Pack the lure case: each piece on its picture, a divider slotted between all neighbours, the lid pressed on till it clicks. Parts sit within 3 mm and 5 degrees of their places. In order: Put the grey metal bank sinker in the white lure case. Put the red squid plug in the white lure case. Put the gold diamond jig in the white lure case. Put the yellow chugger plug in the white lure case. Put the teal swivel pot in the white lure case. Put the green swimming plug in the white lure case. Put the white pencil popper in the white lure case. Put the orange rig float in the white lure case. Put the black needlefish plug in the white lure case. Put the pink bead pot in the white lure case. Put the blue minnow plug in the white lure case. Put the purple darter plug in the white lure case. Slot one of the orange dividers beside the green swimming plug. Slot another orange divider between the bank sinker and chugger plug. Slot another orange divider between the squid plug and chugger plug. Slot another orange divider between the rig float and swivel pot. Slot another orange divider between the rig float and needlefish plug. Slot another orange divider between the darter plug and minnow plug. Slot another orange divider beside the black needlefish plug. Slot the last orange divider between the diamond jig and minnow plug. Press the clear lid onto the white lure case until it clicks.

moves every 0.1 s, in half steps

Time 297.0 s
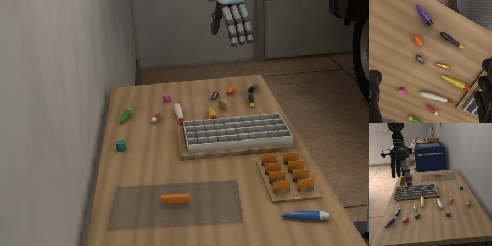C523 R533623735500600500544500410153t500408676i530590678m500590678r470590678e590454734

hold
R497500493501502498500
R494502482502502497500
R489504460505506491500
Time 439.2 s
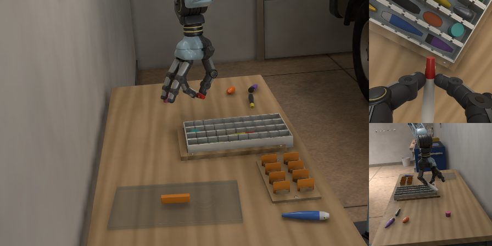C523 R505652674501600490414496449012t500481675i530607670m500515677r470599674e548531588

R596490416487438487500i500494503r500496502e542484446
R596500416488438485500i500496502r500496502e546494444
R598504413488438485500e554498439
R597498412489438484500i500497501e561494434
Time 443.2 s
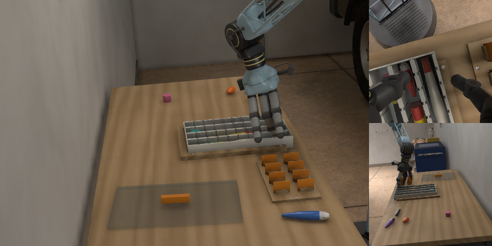C523 R557665630527596491470499405069t500453676i530618662m500546678r470625657e585532554

R513496501506544509500t500487500i500503497m500512500
R515496502507542507500t500487500i500503497m500512500e508482495
R515496502507542507500t500487500i500503497m500512500e510488495
R514498499509544508500t500487500i500504496m500512500e513484494
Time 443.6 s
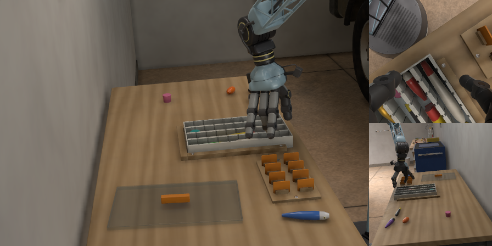C523 R560664631518598488442501419098t500439676i530616665m500560678r470625657e586529553

R514498499509544508500t500488500m500511500e513480494
R513496501510542506500t500488500i500506495m500511500e517482492
R513496501510542504500t500486500m500511500e513482494
R513498498510544504500t500487500m500512500e517482492
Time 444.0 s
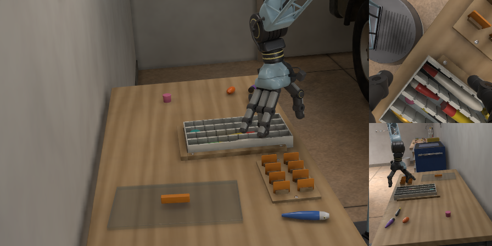C523 R562663631511599491419503441127t500424676i530618663m500574678r470625657e588525552

R513498498511544505500t500486500i500505496m500512500e514476497
R513498501512544503500t500491501i500505496m500511500e516476493
R512496500511542502500t500490500i500505496m500510500
R510496499512542500500i500504496
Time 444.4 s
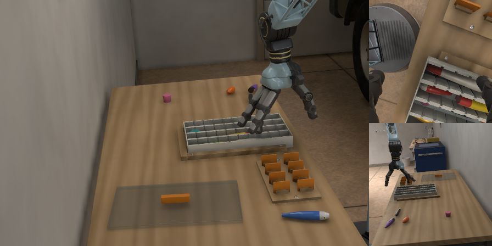C523 R565663631507600496405505470153t500411677i530622659m500589678r470625657e591520551

R512498500512542500500t500495499i500503497m500503500e506472501
R512506500510534499500e503488502
R507516500507526500500e500502500
R503520499503514499500e496510500
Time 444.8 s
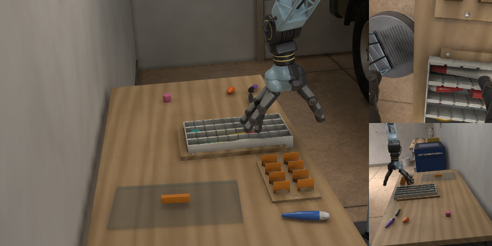C523 R567665631507600500400507493153t500407676i530624657m500590678r470625657e591516551

R502520501e496518500
R502512501500500500500
hold
hold
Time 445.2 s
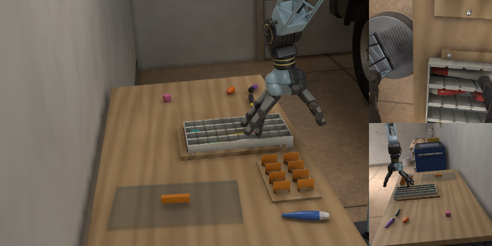C523 R567667631507600500400507494153t500407676i530624657m500590678r470625657e591519551

hold
R497508501
R496516502
R498518503
R499512502
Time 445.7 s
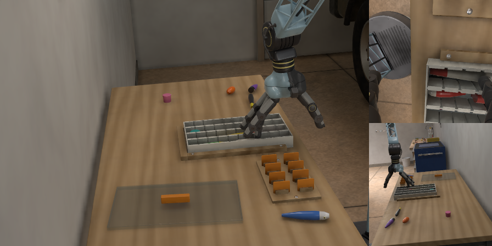C523 R566670631507600500400507494153t500407676i530624657m500590678r470625657e590521552

hold
hold
hold
hold
R497502501
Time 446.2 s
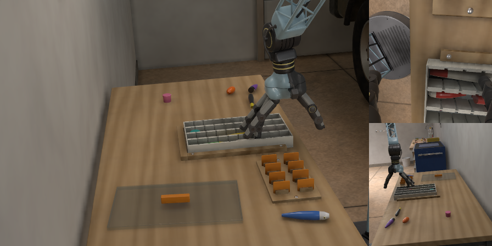C523 R566670631506600500400506494153t500407676i530624657m500591678r470625657e590521552

R494502501
R494502501
hold
R499500502
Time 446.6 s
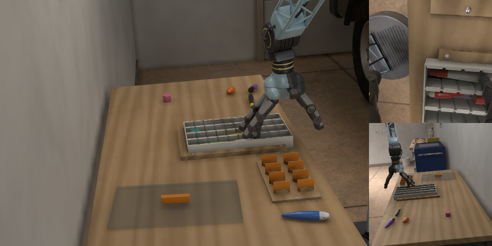C523 R565670631506600500400506494153t500407676i530624657m500591678r470625657e590521552

R499498502
R500492500m500499501
R500482500e506486499
R496470502498500499500
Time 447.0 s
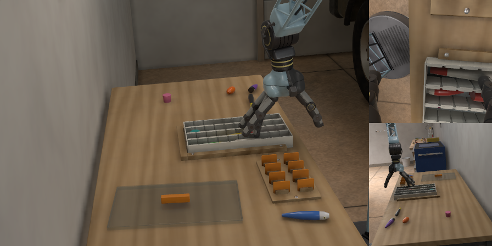C523 R565668631507600500400507494153t500407676i530624657m500590679r470625657e590520552

R478458510490500501500
R451448522482500503500m500500499e443468540
R424452536471502506500e423510549
R409462541464502506500e413554554
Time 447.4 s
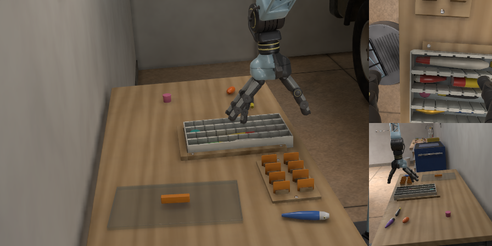C523 R554658636504599485400503494153t500407676i530625657m500590678r470625657e580516558

R420474535466502505500m500501500e405532566
R442482525475502503500
R470490514
hold
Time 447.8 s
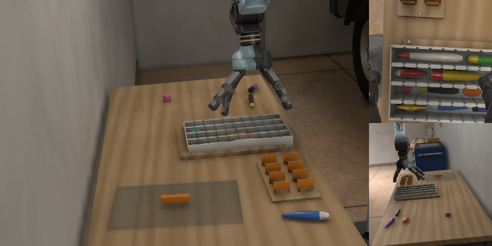C523 R544655640502596471400501494153t500407676i530625657m500591678r470625657e565519570

R499500497499500502500
hold
hold
hold
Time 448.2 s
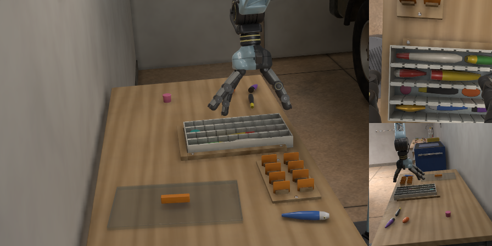C523 R544655640501596471400500494153t500407676i530625657m500591678r470625657e565519570

hold
R501500498
hold
R501500498
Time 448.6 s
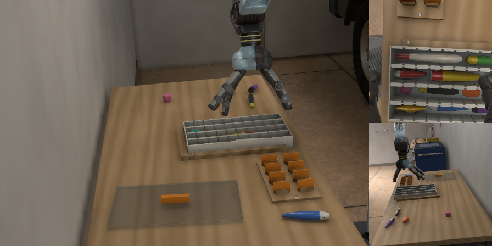C523 R544655640501596471400500494153t500407676i530625657m500591678r470625657e565519570

hold
hold
hold
R498500515500496500500t500504500m500497500
R496502533503490499500t500508500m500493500
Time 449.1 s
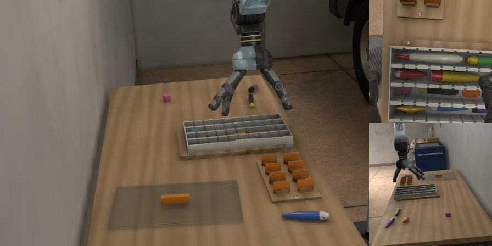C523 R544655640502596471400500493153t500408676i530625657m500590678r470625657e565519570

R494504567504484500500t500510500m500490500e470536526
R492506594508476502500t500511500m500490500e460546534
R491506614510472504500t500510500m500490500e450556551
R487506621509468505500t500508500m500490500e447554556
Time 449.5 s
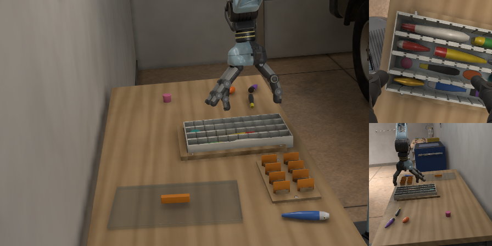C523 R542655658504597476403499478133t500421676i530625657m500577679r470625657e557528577

R489508629509468505500t500506500m500490500e447566564
R489506629509468505500t500506500m500490500e449562567
R491508629509468505500t500506500m500489500e450556573
R488504626509468508500t500507499m500489499e455548573
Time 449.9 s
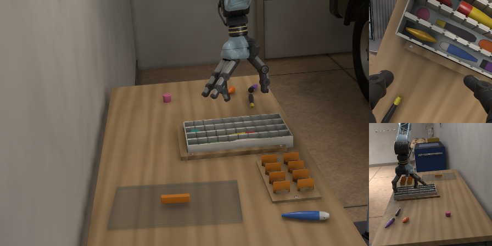C523 R540657684506598482411497455113t500428676i530625657m500564679r470625657e545540592

R488506626509468508500t500508499m500489499e459552578
R490506627509468508500t500508500m500490500e461552582
R490506627509468508500t500508500m500489500e464546586
R490506627508466510500t500509500m500489500e467546592
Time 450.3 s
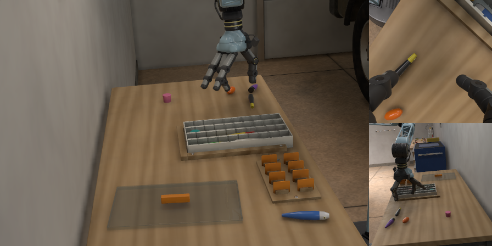C523 R538658711504599489424496435092t500437676i530625657m500551678r470625657e537550610

R490508627506466509500t500509500m500489500e471548597
R491512626505468510500t500509500m500495500e473542601
R490514619505470510500t500509500m500496500e479538600
R491516607505474510500t500509500e485534589
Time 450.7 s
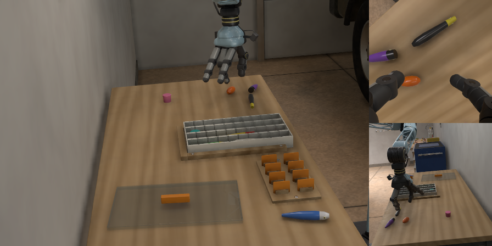C523 R536661737500600492442494419073t500446676i530625657m500542678r470625657e531559631

R494514578505480508500t500510500e492528566
R496510549504488505500t500502500m500495500
R498504522t500507499i500495504m500486498r500496503
R499500506502498501500t500502500i500501500m500501500r500500499
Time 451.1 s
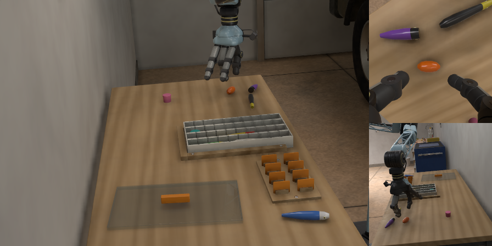C523 R535663749497600494451494413060t500453676i530624658m500536678r470624658e530563641

Rt500503500i500501499m500501500r500501499
Rt500502500m500507501
R501502498
R501510498
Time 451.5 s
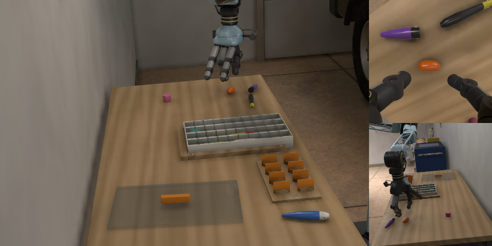C523 R534663749497600494451494413059t500456676i530624657m500539678r470625657e530563641

R500522500
R498540499m500501500
R497552498e507530504
R497546498e508530502
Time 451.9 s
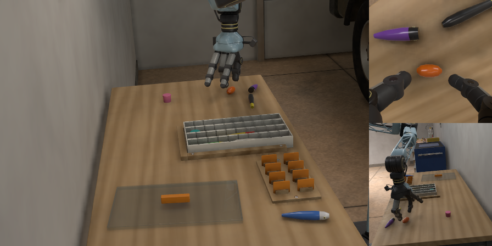C523 R534670749497600494451494413060t500457676i530624657m500540678r470625657e530567642

R498532499
R498524499
R498522499t500502500m500498500
R500516500t500501500
